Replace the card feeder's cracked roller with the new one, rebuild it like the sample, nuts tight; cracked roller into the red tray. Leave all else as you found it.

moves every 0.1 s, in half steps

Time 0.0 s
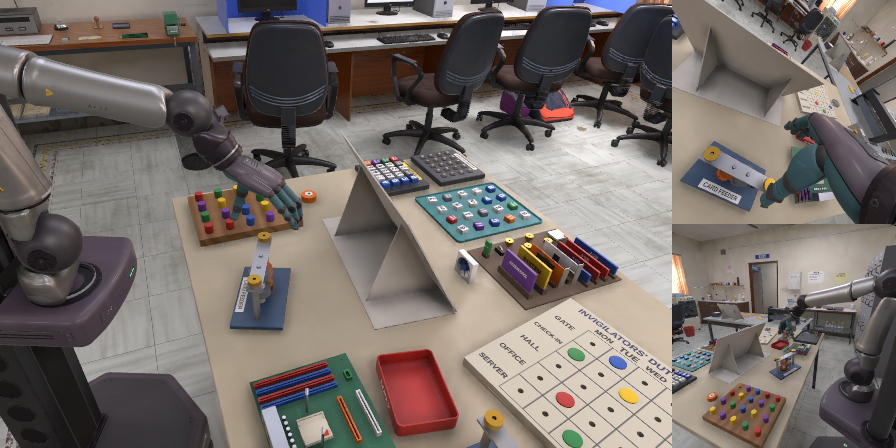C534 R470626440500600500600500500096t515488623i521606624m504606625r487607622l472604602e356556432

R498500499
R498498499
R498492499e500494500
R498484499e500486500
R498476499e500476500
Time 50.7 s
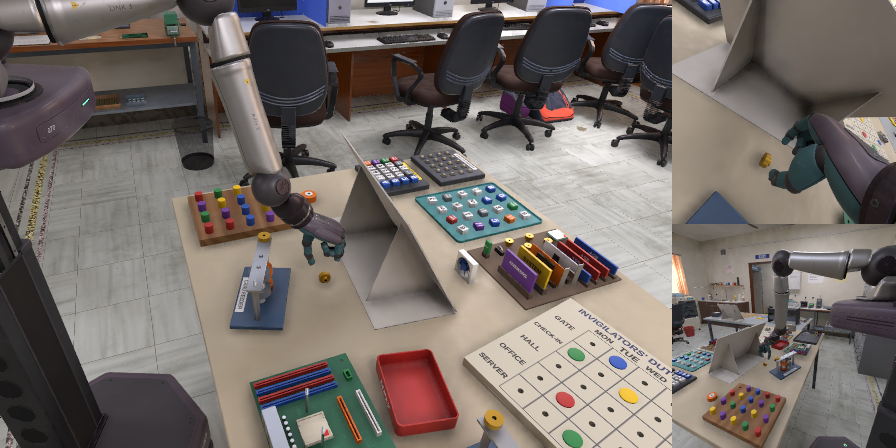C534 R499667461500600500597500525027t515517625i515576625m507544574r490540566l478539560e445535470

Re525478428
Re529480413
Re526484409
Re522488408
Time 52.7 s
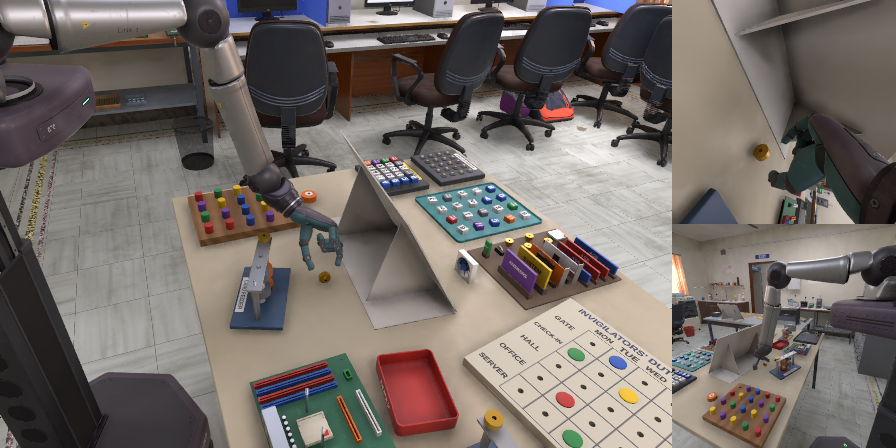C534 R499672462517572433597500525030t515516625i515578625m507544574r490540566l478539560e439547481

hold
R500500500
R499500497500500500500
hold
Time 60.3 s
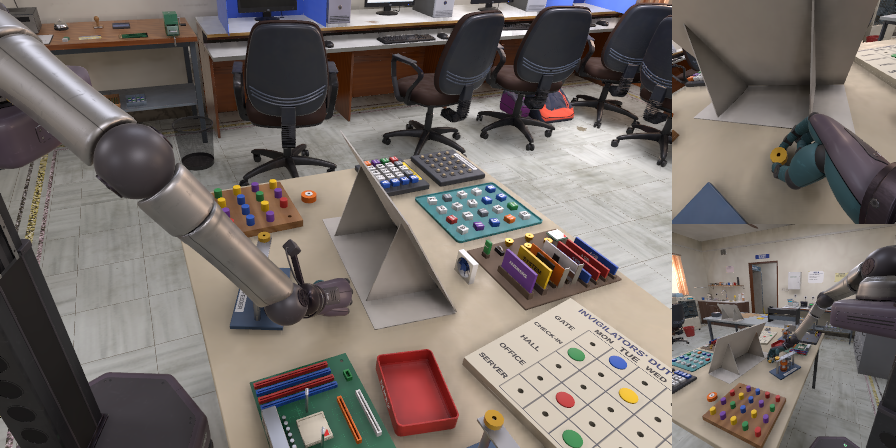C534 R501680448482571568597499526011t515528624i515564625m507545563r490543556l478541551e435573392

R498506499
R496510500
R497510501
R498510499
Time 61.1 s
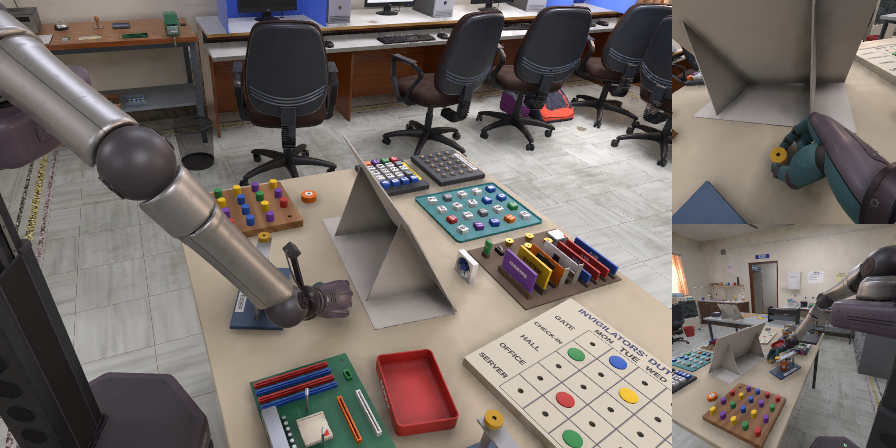C534 R501682448482571568597500526011t516528624i515564625m507545563r490543556l478541551e435575393

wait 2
R500498500499500502500t500510498i501490497
Rt500504499i500496499
R500496500t500499500i500501500
Rt500497500i500503500
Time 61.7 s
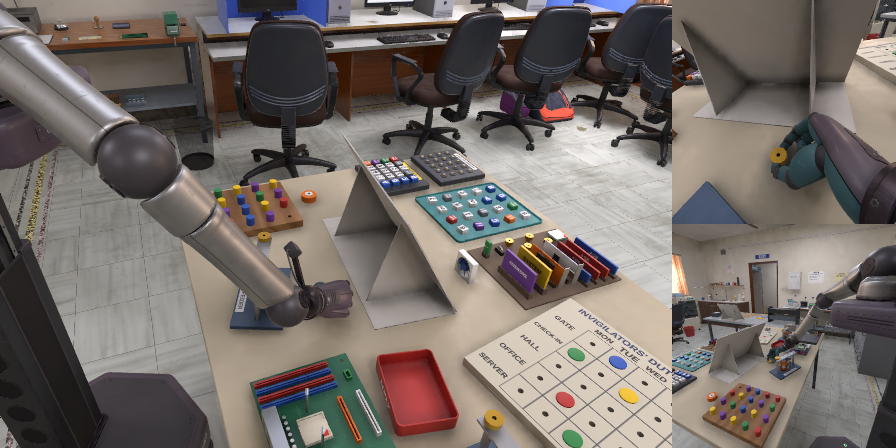C534 R501682448482571568597500526013t515527624i515564625m507545563r490543556l478541551e436574394

R497488501t500496500i500505500
R497480501t500490500i500512500m500499504r500498504l500500502
R498472499t500493500i500510500m500499506l500499503
R497470501498500499500i500506500m499500506r500498507l501498506
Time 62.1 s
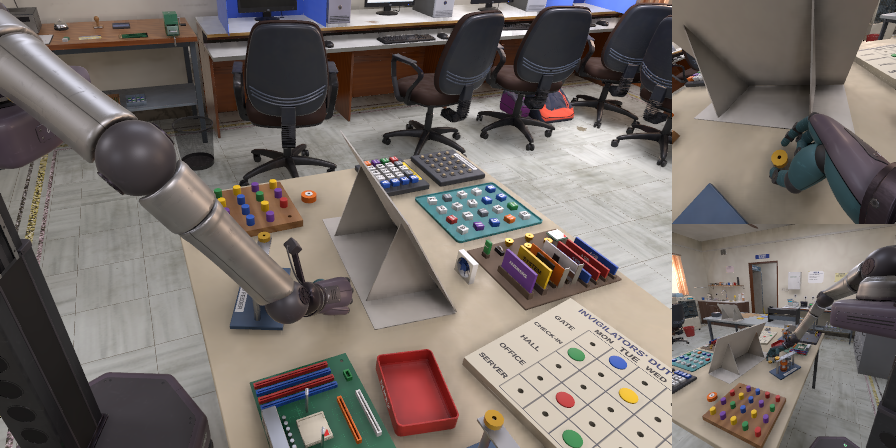C534 R501679448482571568597501526026t515519624i515575626m507544566r490542559l478541553e436572392

R499460502484500496500m499500506r500500504
R498452506467500490500m500499505r500500504l500500503
R497446507444500483500m500499504r500500502l500500502
R493446512428498481500r500500502l500500502
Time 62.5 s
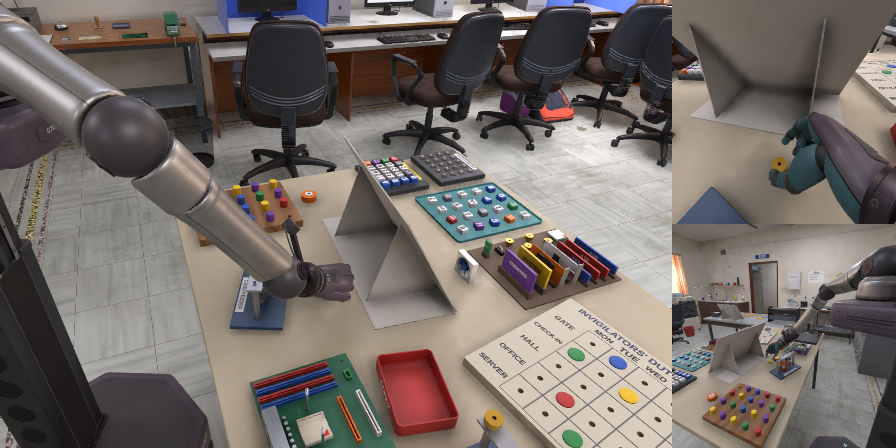C534 R501672448486582556597500525027t515518624i515576625m506543573r490541564l478540557e436561387

R489454517416498479500r500500502e481464461
R490464520410498479500e490496486
R496478516425500478500r500499501e503510508
R501490509450500485500e512510519
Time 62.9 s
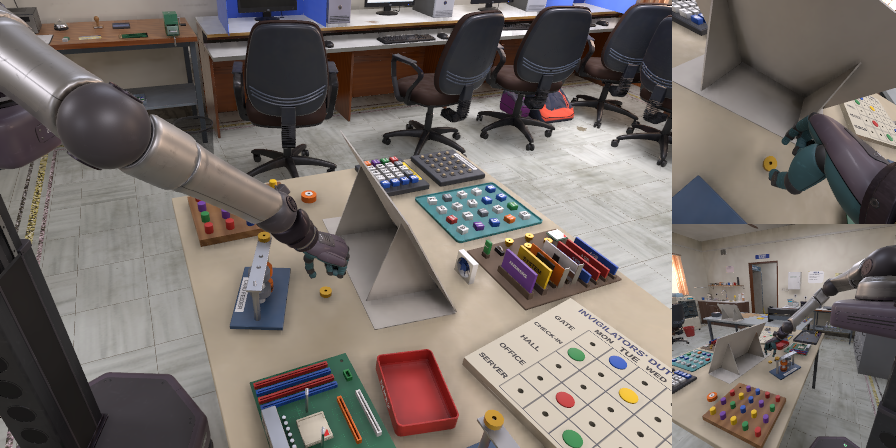C534 R500667449496599511597501526027t515518624i515576625m506543574r490541566l478540559e434557383

R500502504475500493500e509512516
hold
hold
hold
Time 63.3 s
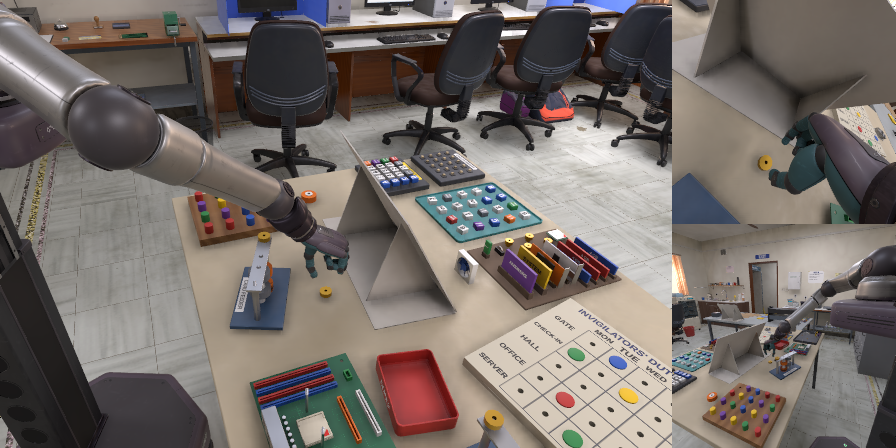C534 R501667449499600500597501526027t515518624i515576625m506543574r490540566l478540559e435558384

hold
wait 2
R496482499
R496462499
R496430500
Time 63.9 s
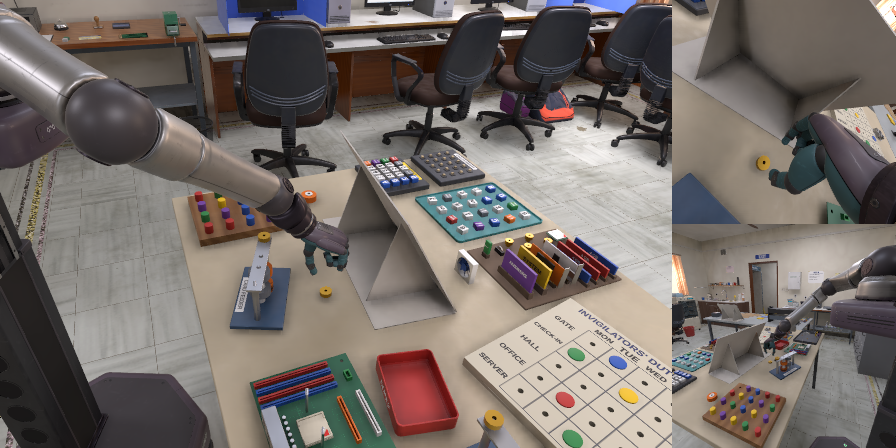C534 R501663449500600500597500526027t515518624i515576625m506543574r490540566l478540559e435556384

R493408502
R489386502
R482376502e490394486
R471372504e482396485
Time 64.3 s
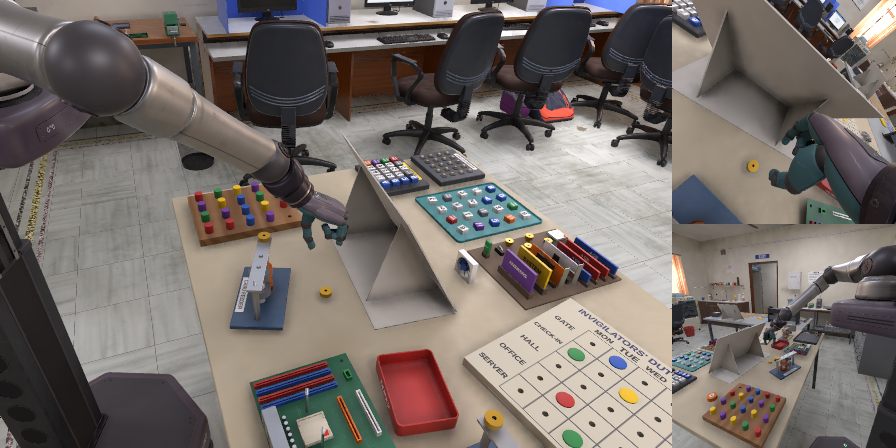C534 R499645450500600500597500526027t515518624i515576626m506543574r490540566l478540559e435540382

R459374508500500500500
R440384512
R419400516e464418482
R397432519e462450475
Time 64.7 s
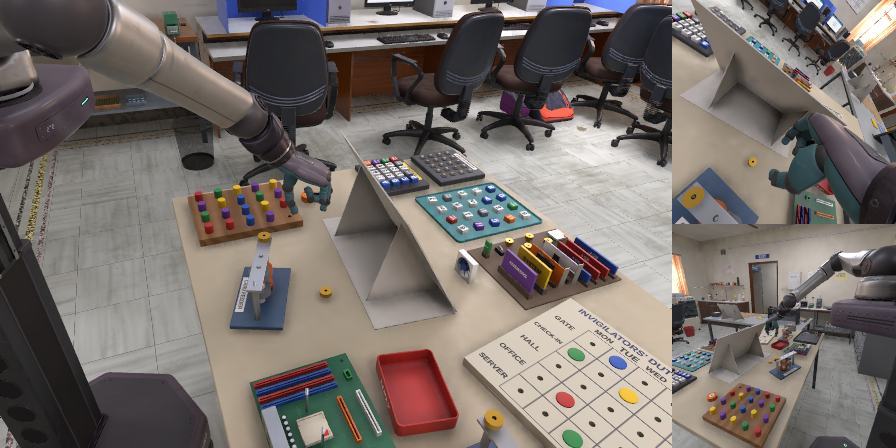C534 R488625452500600500597500526027t515518624i515576626m506543574r490540566l478540559e430523379

R381462521e468482473
R378484522e477504476
R383496522e484518479
R406508518e493528485
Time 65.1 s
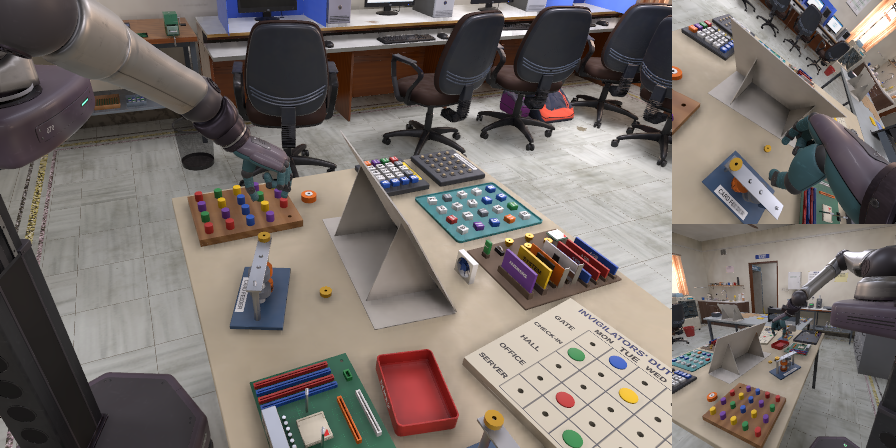C534 R468622455500600500597500526027t515518624i515576626m506543574r490540566l478540559e425522374

R430516514e500532489
R461516507
hold
hold
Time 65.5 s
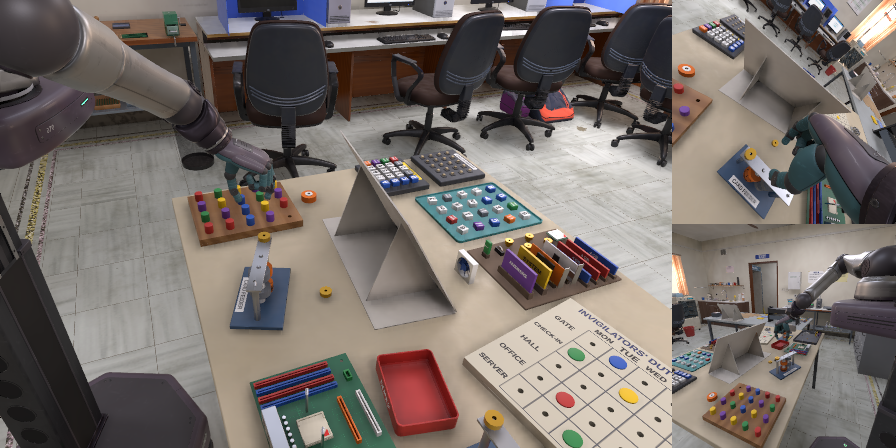C534 R462625457500600500597500526027t515518624i515576626m506543574r490540566l478540559e425526372

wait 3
R497502501e505498508
R497508503499498497500e511496515
R494514504498496495500e520488527
R493520508497494492500e530482539
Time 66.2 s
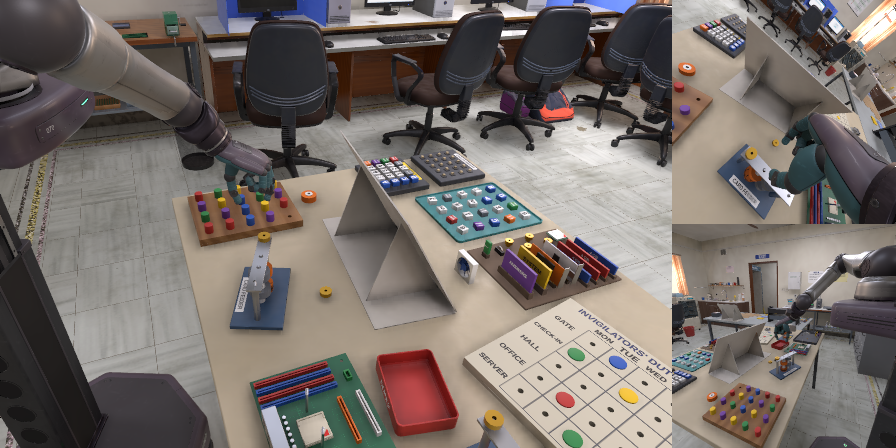C534 R462626457501600499596499527027t515518624i515576625m506543574r490540566l478540559e426525374

R490526509495492490500e538474551
R489530511496488488500e544470564
R489532513497486486500e549464579
R486530514499480487500e549456591
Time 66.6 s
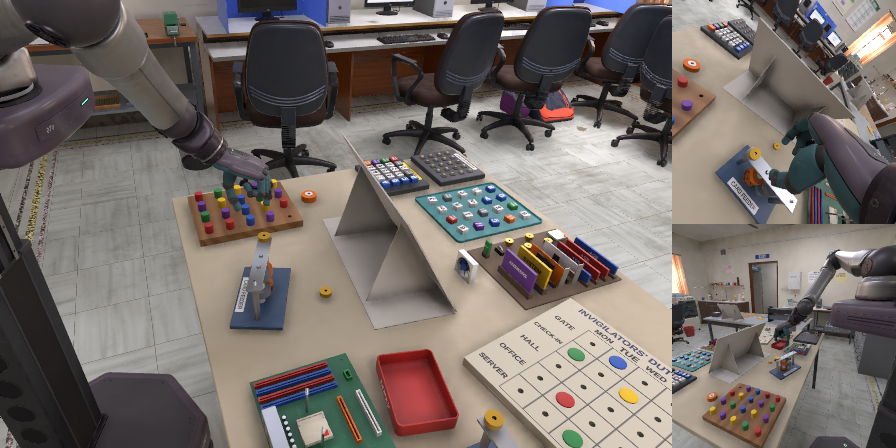C534 R461631459508600497594494533027t515518624i515576626m506543574r490540566l478540559e433520384

R482528513501476487500e547452603
R481522512504472489500e540448614
R477518510505468491500e535446622
R473512509506466496500e527446632
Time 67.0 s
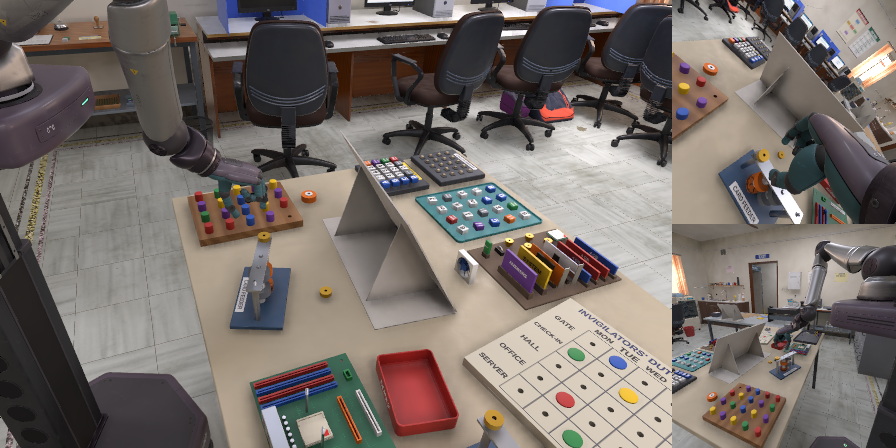C534 R458635461515599501587487547027t515518624i515576626m506543574r490540566l478540559e441512403

R473506505504464501500e517446637
R473502498504466506500e509448640
R479498492501468509500e498454640
R485494488500472511500e491462642
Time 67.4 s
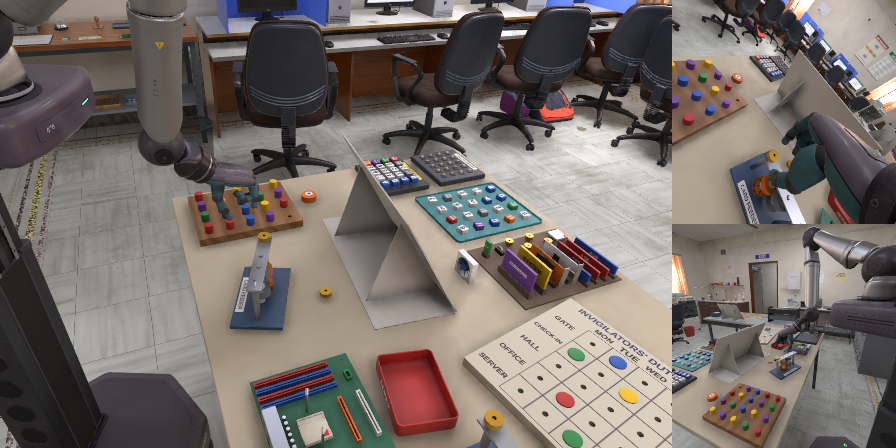C534 R454637462513599506576487564027t515518624i515576625m506543574r490540566l478540559e443504426

R497488486496476511500e481468634
R506484485496480509500e478476633
R514480486495484509500e471482622
R521474491495486507500e468488612
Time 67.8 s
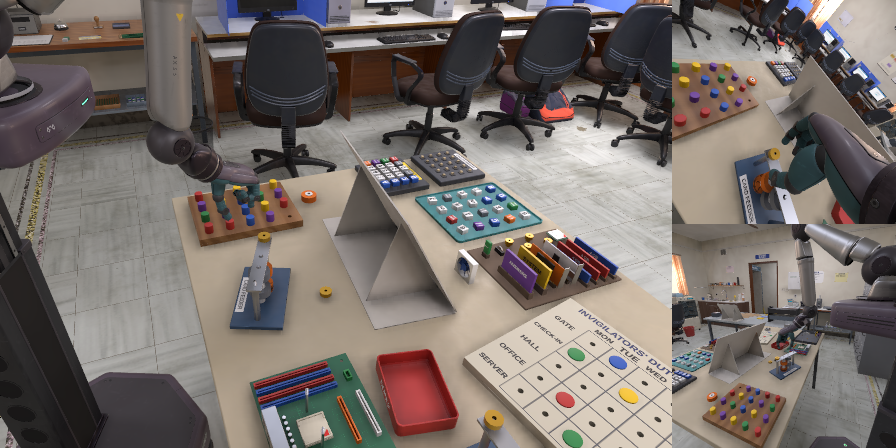C534 R454634459506600505568492573027t515518624i515576626m506543574r490540566l478540559e440499449

R523470496495488507500e464488602
R522468498495490507500e463492591
R521468501494492504500e463494580
R518468503494492504500e466494566
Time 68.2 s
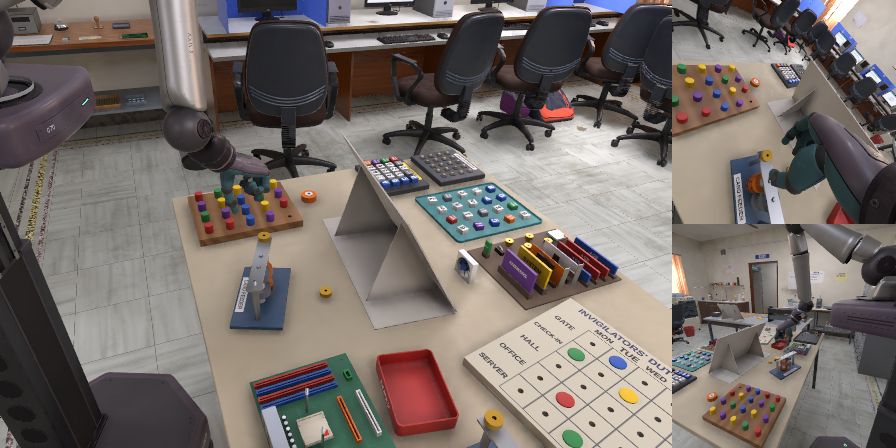C534 R458629459502600502563497578027t515518624i515576626m506543574r490540566l478540559e434497465

R516472504e471498555
R512476502497496503500e476498542
R507482503e480500529
R504488501499498502500e487498517
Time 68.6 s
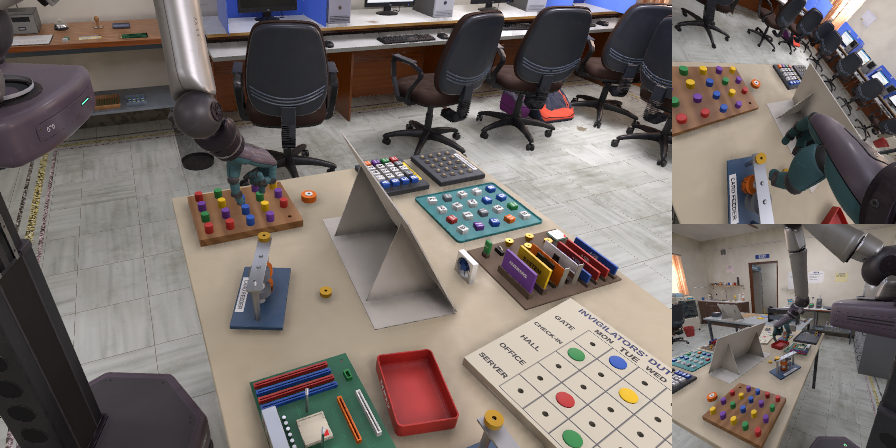C534 R461625460500600500561500580027t515518624i515576626m506543574r490540566l478540559e429497473

R501494498500498500500
hold
hold
hold
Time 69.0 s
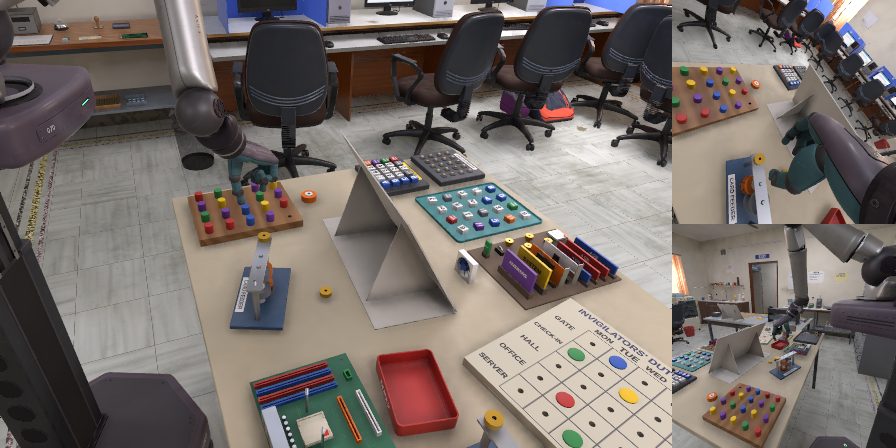C534 R461625460500600500560500580027t515518624i515576625m506543574r490540566l478540559e429497474

hold
hold
hold
R497500497
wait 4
Rt500495501i501506501m500500507
Rt500486501i503516501m499505526
Rt500477500i505524500m499530545
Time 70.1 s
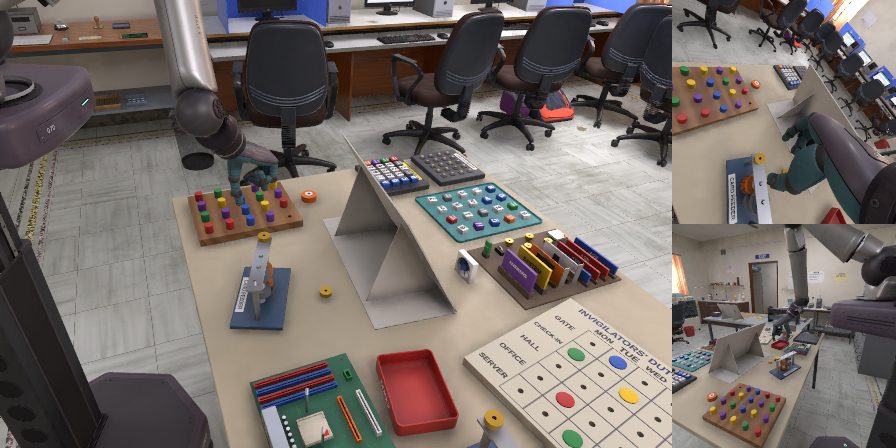C534 R461625460500600500560500580042t515509625i517588627m506544592r490540566l478540559e429497474

Rt500476498i506522498m498553541
Ri506513498m501555524
Rt500492498m503534505
Ri502502499m502516500
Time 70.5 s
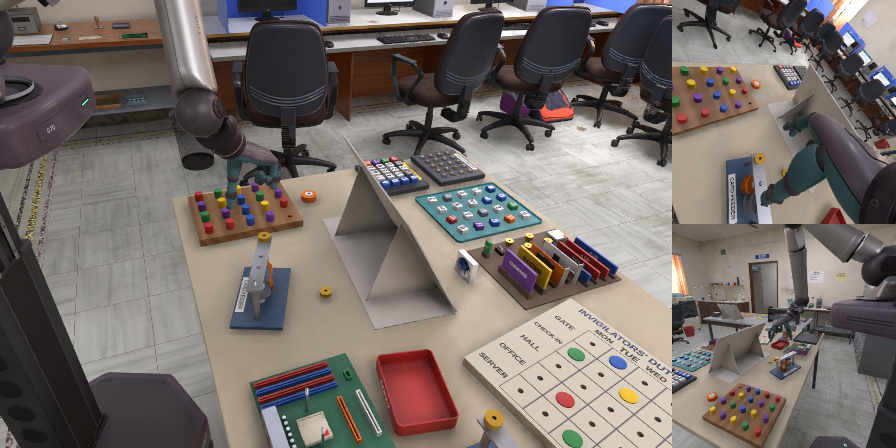C534 R461625460500600500560500580096t515489623i523604625m506602625r490540566l478540559e429497474

hold
hold
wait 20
R498496499500504500500t500502501i500501500m500499500
R501488503500522500500t500517502i500491500m500488500
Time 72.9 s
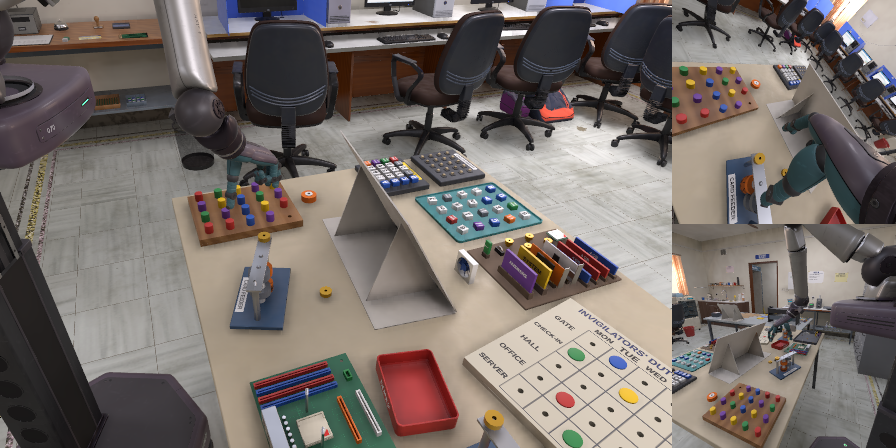C534 R461624460500600500561500579096t515489623i523601626m506606625r490540566l478540559e429497474

R508482507500546500500
R511492511500578500500t500513500i500491499m500488500e460482538
R515508512500604500500t500508499i500491499m500488500e450496564
R509524510500622500500t500511500i500489500m500488500e440518591
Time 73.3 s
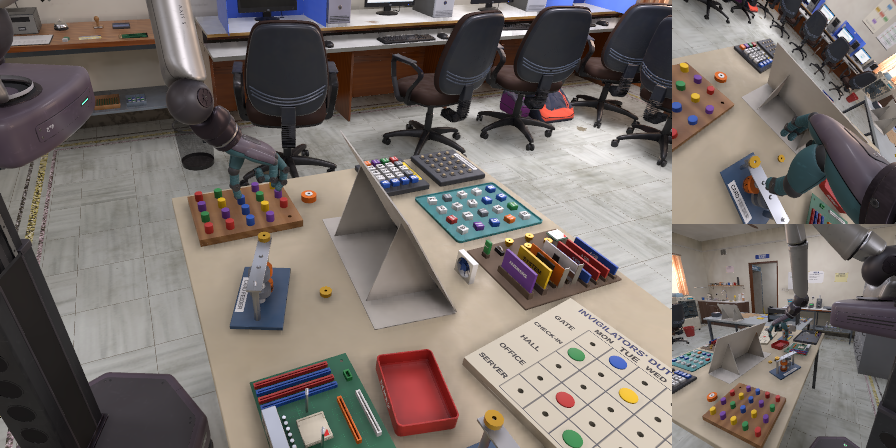C534 R464624462500600500590500544065t515507624i523587625m506588625r490540566l478540559e423494479

R505532504498628499500t500513500i500488500m500488500e427534607
R500536500498630499500t500505500i500490500m500489500e412552621
R498538499499632497500t500502500i500495500m500495500e396572628
R498540499499632497500t500502500i500497500m500496500
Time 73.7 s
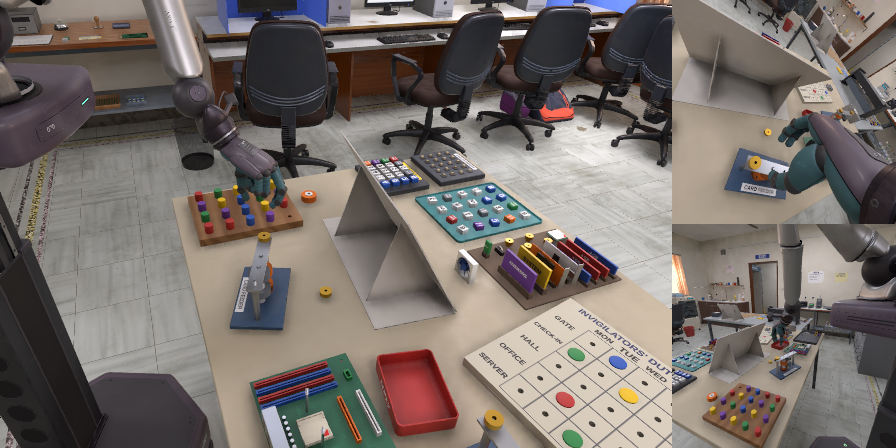C534 R464630462500600500595500469046t515515625i523576625m506577625r490540566l478540559e410501497

R497540503501632498500m500499500
R498538506501630498500m500498500e389646606
R499538508501630498500t500503500i500498500m500497500e425648574
R500538506498630499500t500501500i501500500m500499500e472634541
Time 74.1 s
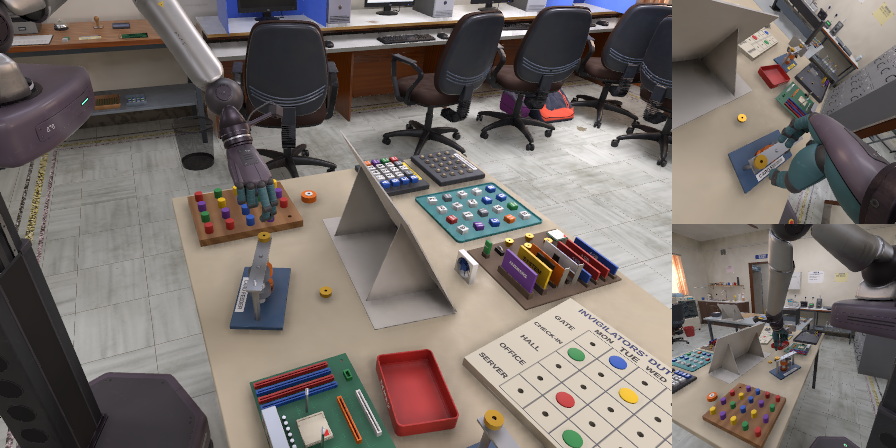C534 R464637463500600501546501411040t515519625i523575625m506574625r490540566l478540559e393522515

R499538502498630499500e519612512
R500538500500630500500i500501500m500501500e558588488
R499538497500628500500e586572471
R500538496499612502500e591554462
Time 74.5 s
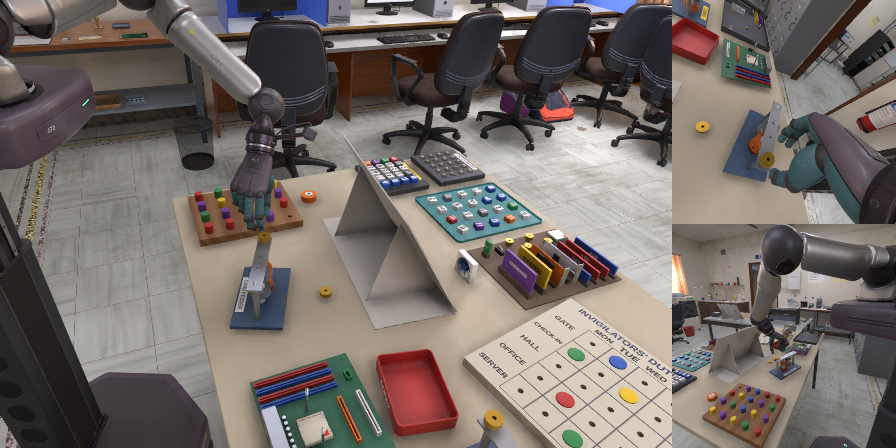C534 R464644463501600500472500404041t515519625i524575625m506575625r490540566l478540559e399539515

R500536496499592502500
R500530496499564502500
R499520497502540501500
R499510497502520501500
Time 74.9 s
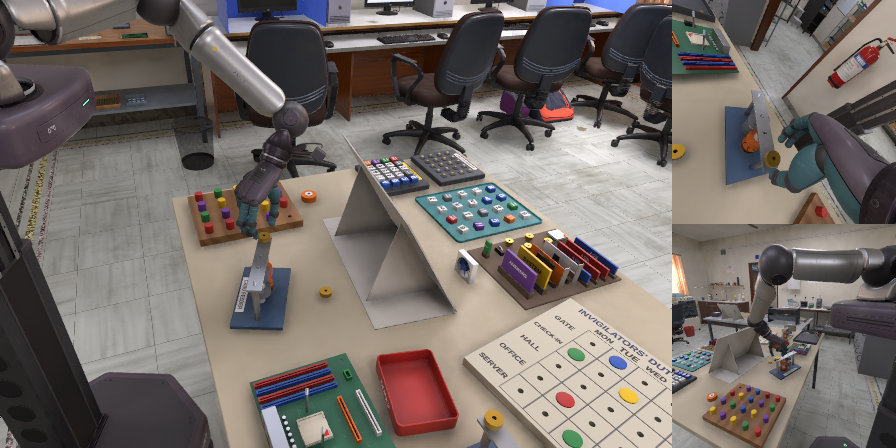C534 R464649463500600500439500421041t515519625i523575625m506575625r490540566l478540559e411544509

hold
hold
hold
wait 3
R499510497t500505500i500495500m500495500
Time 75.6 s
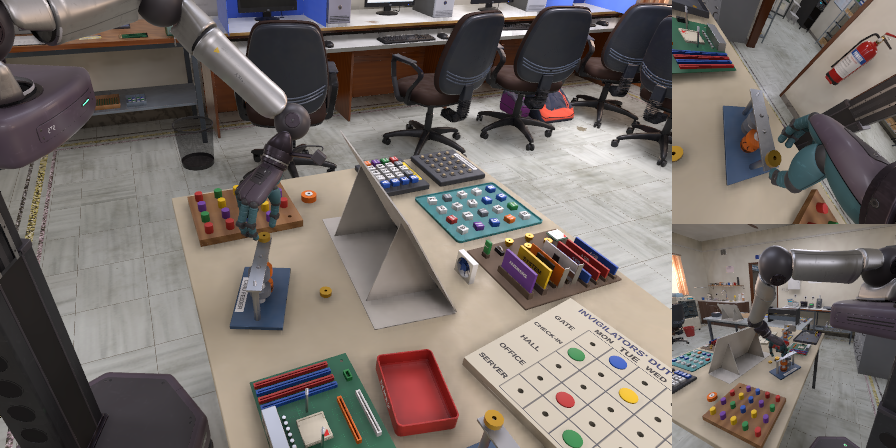C534 R465649463500600500437500422041t515519625i523575625m506575625r490540566l478540559e412545508

R499522497
R499528497t500505500i500495500m500495500
R499524497t500505500i500495500m500495500
R497514497t500505500i500495500m500495500
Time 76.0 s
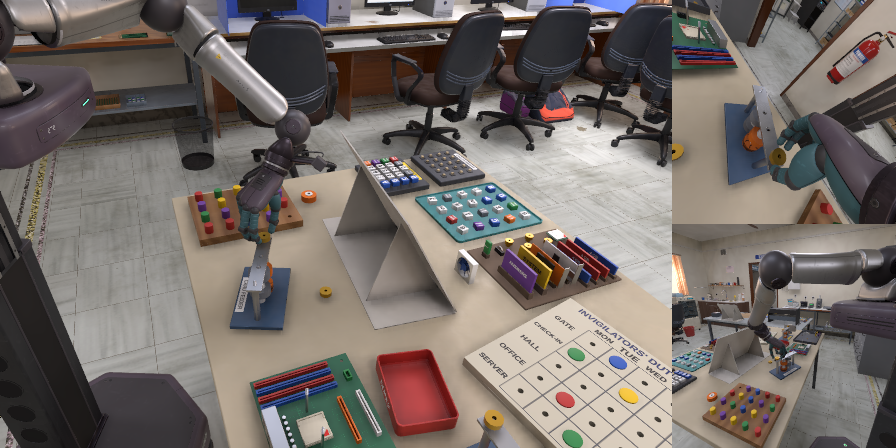C534 R465653463500600500437500422029t515524625i523569626m506569625r490540566l478540559e413547507

Rt500505500i500495500m500495500
Rt500499500i500495500m500495500
Ri500495500m500495500
Ri500494500m500495500
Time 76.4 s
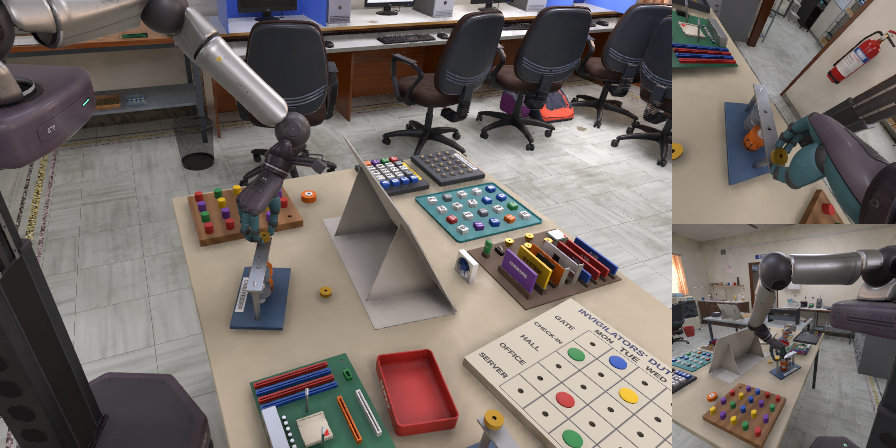C534 R465654463500600500437500422023t515525625i524563626m506563626r490540566l478540559e414548507

R499500497500498500500i500499500m500494500
R501500498500488500500t501508499i500498499m500498499
R500500500500472500500t501516496i499495498m500496497r500500498l501500498e473502515
R500498500501450498500t502523494i499491497m500492496r500500497
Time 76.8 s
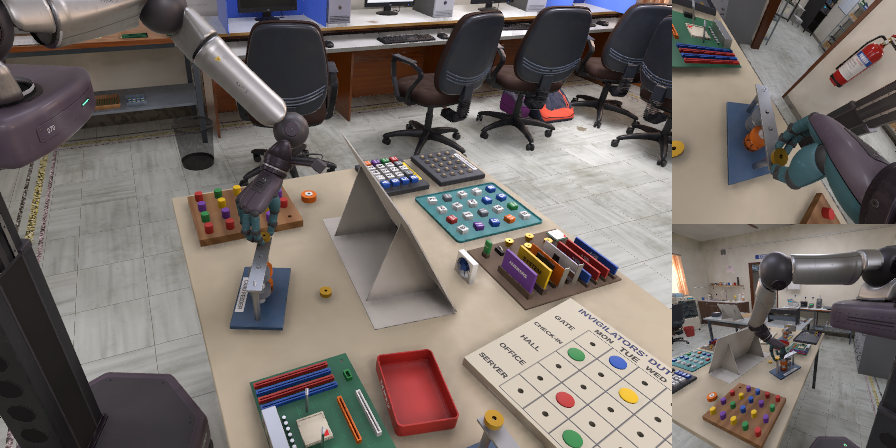C534 R465654463500600500442500418020t515526625i524562626m506561626r490540565l479540559e412548508

R499498497501432498500i498489496m499491495r500500497l501500497
R500498496500420500500r500500497
R500498496500416500500t501519494r500500497l500500498e434496533
R501498498498416499500m500492497r500500497l500500498
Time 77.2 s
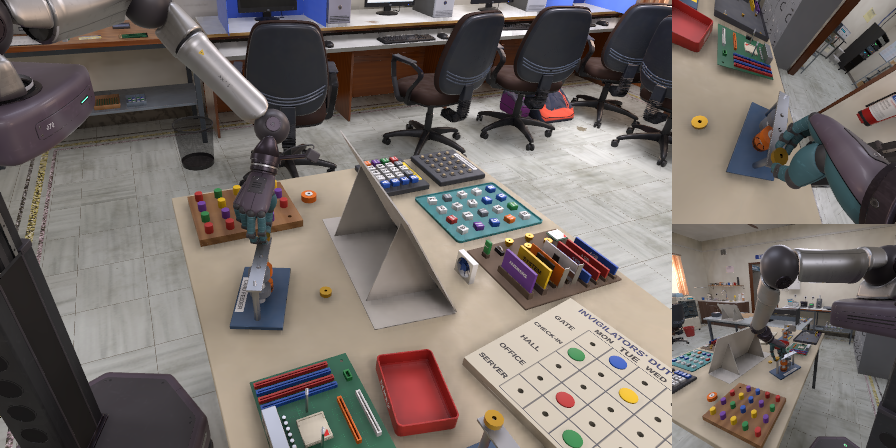C534 R465654463500600500482500402018t515527624i523562625m505560625r490540562l479540556e403547513

R501498498498416499500r500500497l500500498
R500498500498416499500
R499498497500418500500r500501497l500501498
R498498499501432498500
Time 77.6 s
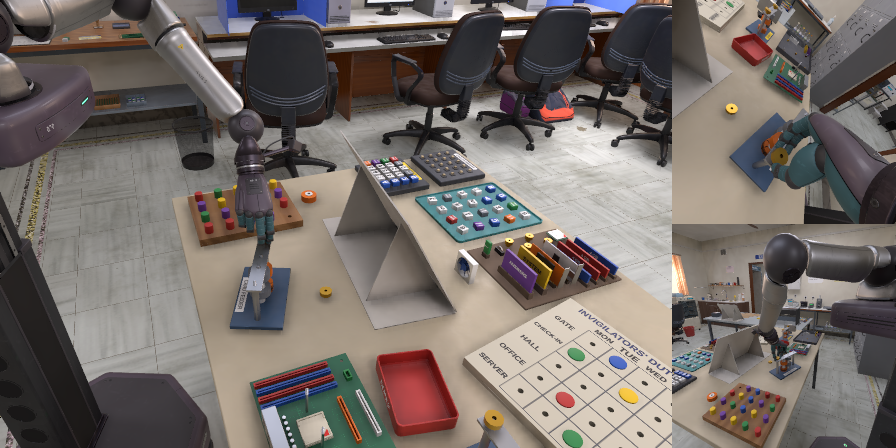C534 R465654463500600500531500405019t515527624i523562625m506560625r490540559l479540553e395543517

R498498499501450498500
R498498499501472498500r500501499l500501499
hold
hold
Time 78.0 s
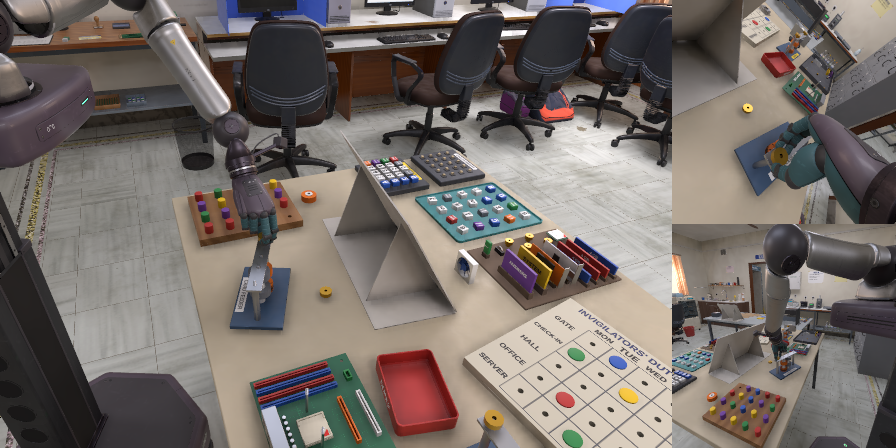C534 R465654463500600500551500414018t515528624i523562625m506560625r490541557l478541552e395539516

Rt501519494r499501499
R498498499500500500500
hold
Rt500510497i499494498m500496498
R499496502t500499500i500499500m500499500r501500500
Rt500498500i500502500m500502500
Rt500496500i500504500m500504500
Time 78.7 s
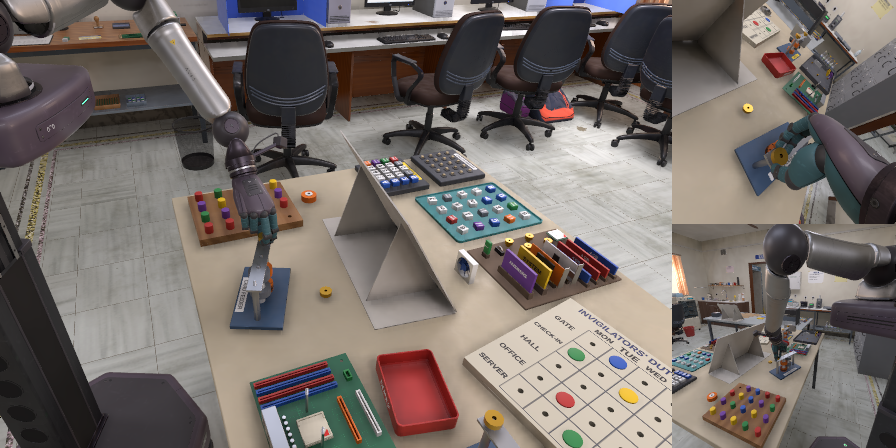C534 R465654463500600500551500414022t515526624i524564626m506562626r490542556l478542551e395539517

Rt500492500i500509500m500511500r500499502l500499501
R498496499t500495500i500509499m500511499r500497503l500500503
Rt500498500i500505500r499499506l500499503
Rm501502500l501497504
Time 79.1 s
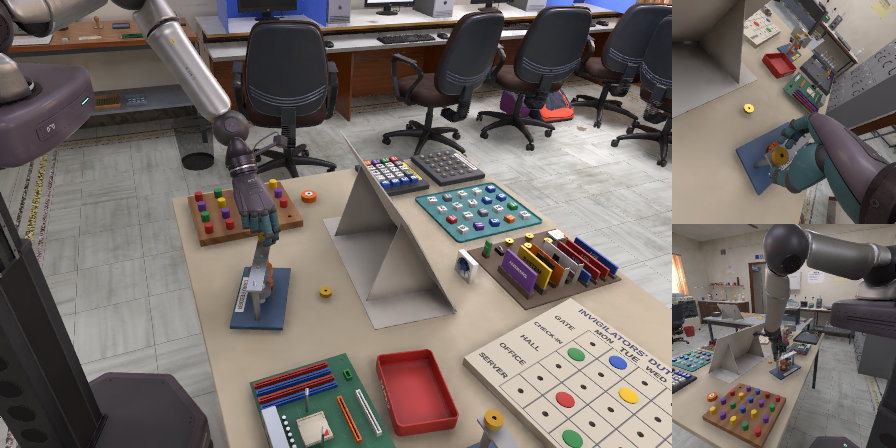C534 R465654463500600500552500414038t515520624i524573625m506574625r491540560l478541554e395539517

Rt500501500m501499500r500499503l501498504
Rr500500502
R498500493m500499500r500500502
R493500474r500500502l500500502
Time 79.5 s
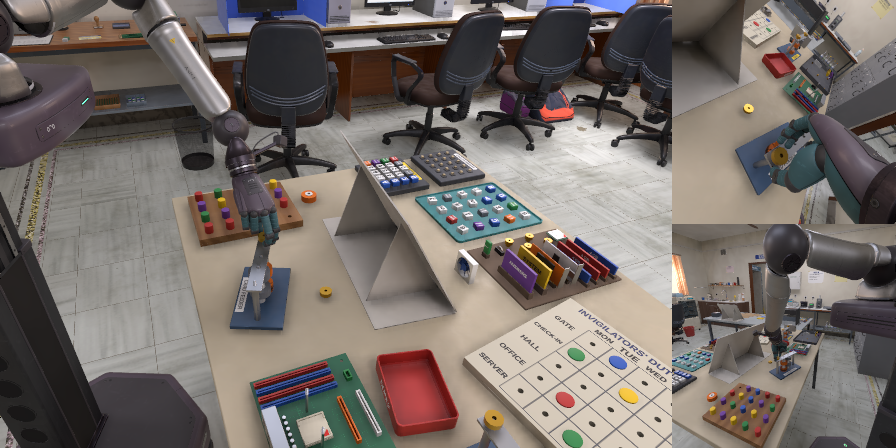C534 R465654463500600500552500414036t515521624i524572626m507573625r490540564l479539558e395539517

R491500452r500500502
R500498442
R515498444
R533498459t500505500
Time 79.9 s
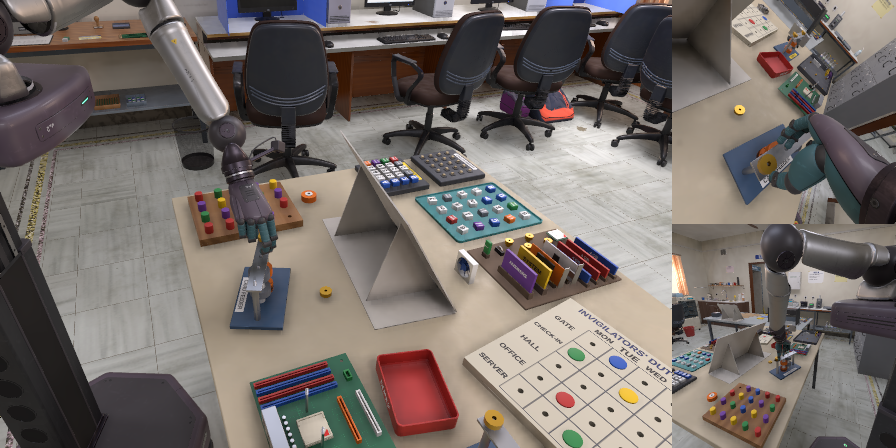C534 R465654455500600500552500414042t513516625i524572626m507573625r490540565l479539559e401537514

R546498481t502507500
R547498511t504508500
R537498533t506505500
R512500547t506502500
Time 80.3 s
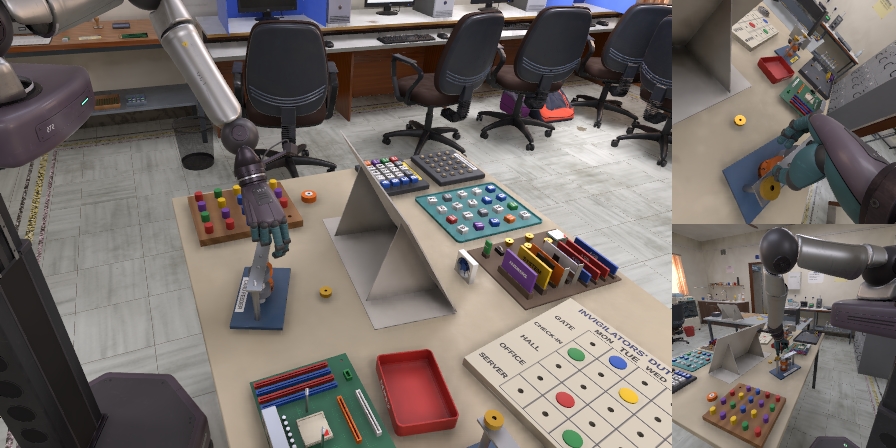C534 R472654455500600500552500414032t514525624i524572626m506573625r490540566l479539559e405538512

R487500546t504499500
R465498532t502497500
R453498512t499495500
R452500486t497493500
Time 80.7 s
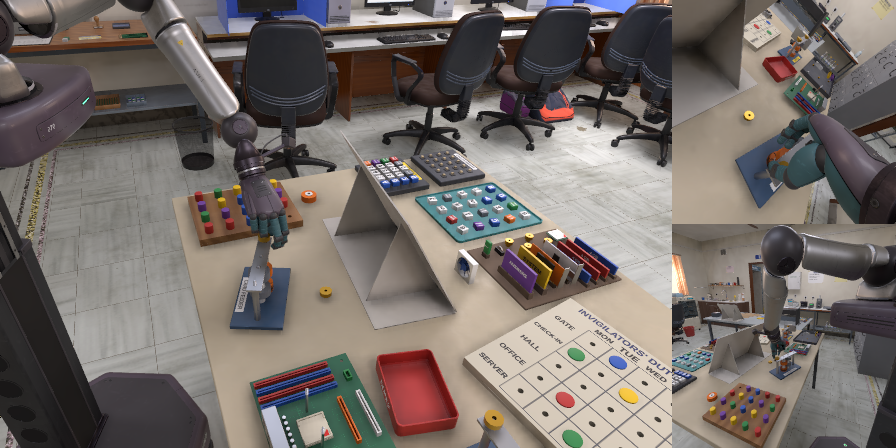C534 R469653461500600500552500414031t521526624i524572626m506573625r490540566l479539559e399539515

R460500464t494493501
R481500448t491497500
R506498445t491503500
R533498459t494507499
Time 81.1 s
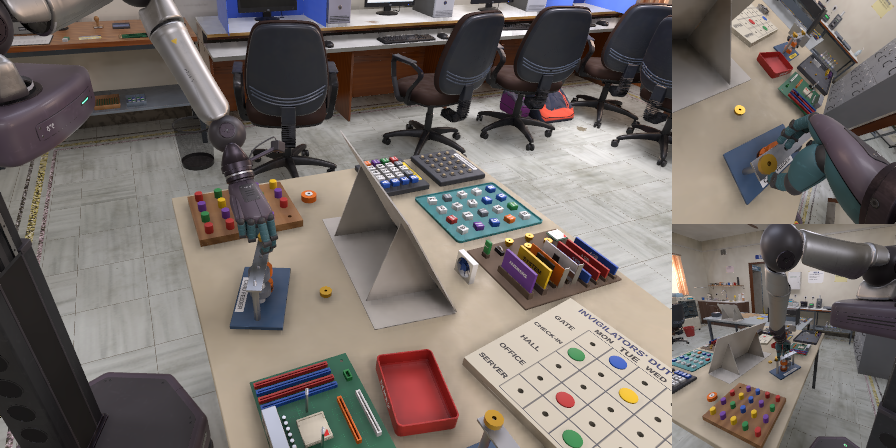C534 R465654455500600500552500414044t513514625i524572626m506573625r490540566l479539559e401537514

R546498481t498509499
R545498511t501507499
R535498532t505505500
R511498545t506501501
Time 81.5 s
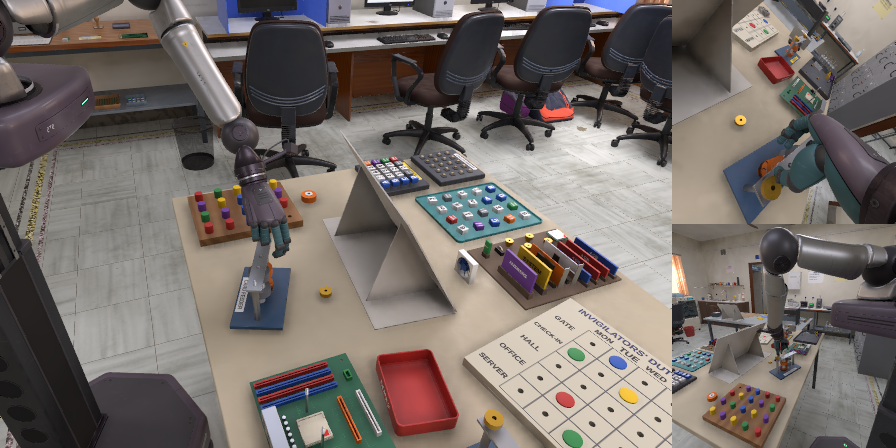C534 R472653455500600500552500414031t510526623i524572626m506573625r490540566l479539559e405538512

R487498546t506498501
R464500533t505494502
R451500516t502490502
R449500487t498489502
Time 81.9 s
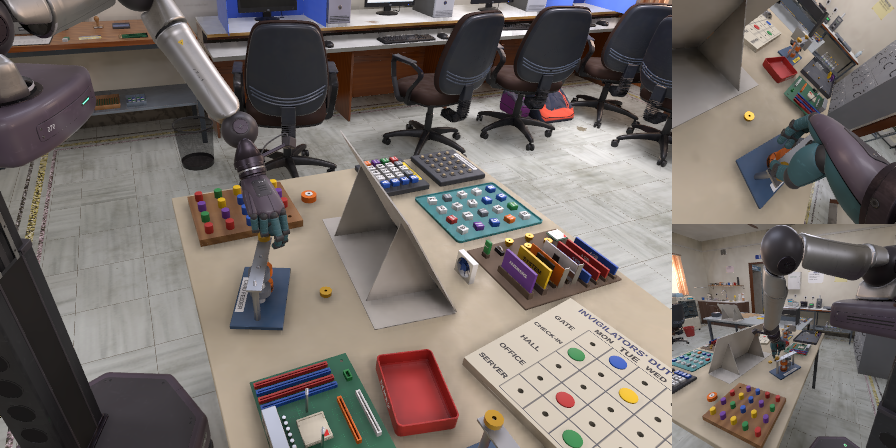C534 R469653461501600500552500414030t521527624i524572626m506573625r490540566l479539559e399539515

R458500463t495490501
R481500448t493495500
R506500445t492501499
R530498460t494506499
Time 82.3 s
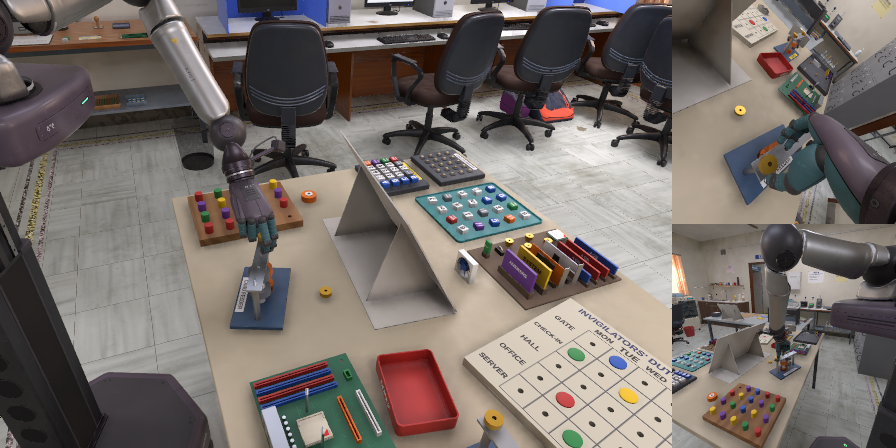C534 R465654456500600500552500414046t514511625i524572626m506573625r490540566l479539559e401537514

R544498480t498510499
R546498509t502511500
R537498531t507510500
R516498549t509505501
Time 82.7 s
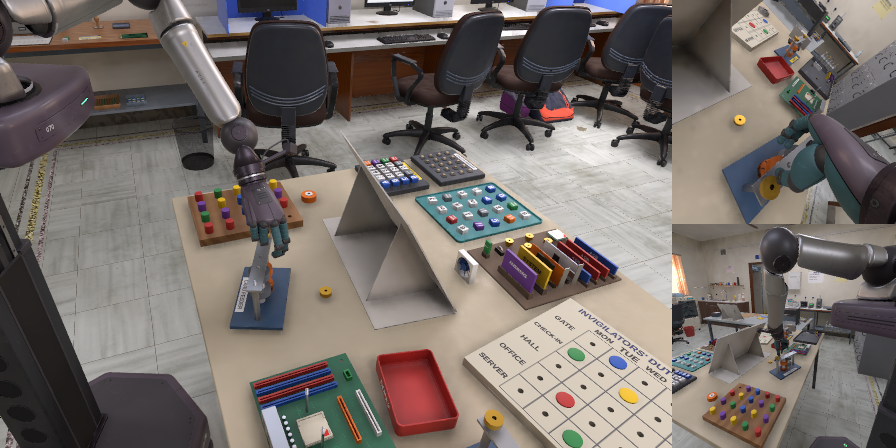C534 R472653454500600500552500414032t508526623i524572626m506573625r490540566l479539559e405538512

R492500555t509499501
R462500543t507495501
R443500527t503492501
R450498509t499495501
